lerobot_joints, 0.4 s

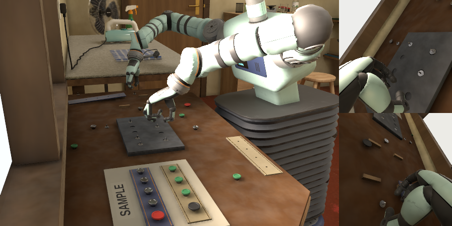R joints 61 96 -49 124 103 -47 13, 501 -265 38, 0 0 -100, 70 71 0, 16, tips 13 18 91, 15 56 92, 5 36 62. L joints 116 76 -103 117 80 -46 63, 572 166 53, 0 0 -100, -88 48 0, 11, tips 15 -23 90, 15 -56 92, 5 -37 62. Torso joints 103. Base. Camera 926 990 406, -40 -85 -34, -91 42 0
{"right_j1.pos": 61.0, "right_j2.pos": 96.4, "right_j3.pos": -48.8, "right_j4.pos": 123.6, "right_j5.pos": 103.5, "right_j6.pos": -47.3, "right_j7.pos": 13.0, "right_grip.pos": 20, "right_thumb_x.pos": 13.4, "right_thumb_y.pos": 17.6, "right_thumb_z.pos": 90.9, "right_index_x.pos": 14.7, "right_index_y.pos": 56.3, "right_index_z.pos": 91.9, "right_middle_x.pos": 5.2, "right_middle_y.pos": 36.2, "right_middle_z.pos": 62.4, "left_j1.pos": 116.0, "left_j2.pos": 76.0, "left_j3.pos": -102.9, "left_j4.pos": 116.6, "left_j5.pos": 80.4, "left_j6.pos": -46.3, "left_j7.pos": 62.8, "left_grip.pos": 13, "left_thumb_x.pos": 14.5, "left_thumb_y.pos": -22.9, "left_thumb_z.pos": 90.5, "left_index_x.pos": 14.7, "left_index_y.pos": -55.8, "left_index_z.pos": 91.8, "left_middle_x.pos": 5.3, "left_middle_y.pos": -36.6, "left_middle_z.pos": 61.8, "t1.pos": 102.9, "forward.pos": 0.0, "left.pos": 0.0, "turn_left.pos": 0.0}

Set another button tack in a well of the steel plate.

{"right_j1.pos": 61.3, "right_j2.pos": 96.7, "right_j3.pos": -48.6, "right_j4.pos": 123.7, "right_j5.pos": 103.7, "right_j6.pos": -47.5, "right_j7.pos": 13.1, "right_grip.pos": 14, "right_thumb_x.pos": 13.9, "right_thumb_y.pos": 21.8, "right_thumb_z.pos": 90.6, "right_index_x.pos": 14.0, "right_index_y.pos": 55.6, "right_index_z.pos": 91.4, "right_middle_x.pos": 5.2, "right_middle_y.pos": 36.7, "right_middle_z.pos": 62.6, "left_j1.pos": 117.6, "left_j2.pos": 86.7, "left_j3.pos": -105.6, "left_j4.pos": 111.2, "left_j5.pos": 95.4, "left_j6.pos": -42.1, "left_j7.pos": 39.1, "left_grip.pos": 13, "left_thumb_x.pos": 14.6, "left_thumb_y.pos": -22.4, "left_thumb_z.pos": 90.6, "left_index_x.pos": 14.6, "left_index_y.pos": -55.3, "left_index_z.pos": 91.7, "left_middle_x.pos": 5.3, "left_middle_y.pos": -36.7, "left_middle_z.pos": 61.8, "t1.pos": 101.7, "forward.pos": -0.1, "left.pos": 0.1, "turn_left.pos": 0.0}
